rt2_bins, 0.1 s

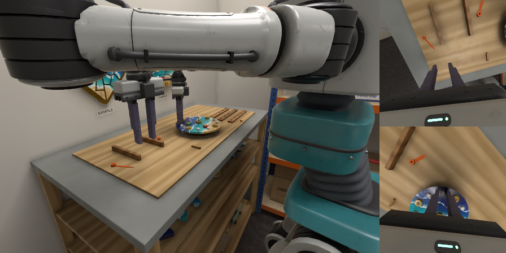R 581 -22 57, 0 0 -100, 62 -78 0, 24. L 419 284 121, 0 0 -100, -2 -100 0, 37. Base. Camera -15 566 334, 63 -69 -35, -75 -67 -2

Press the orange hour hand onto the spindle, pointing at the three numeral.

0 128 128 133 128 128 128 198 136 120 126 128 128 135 181 128 128 128
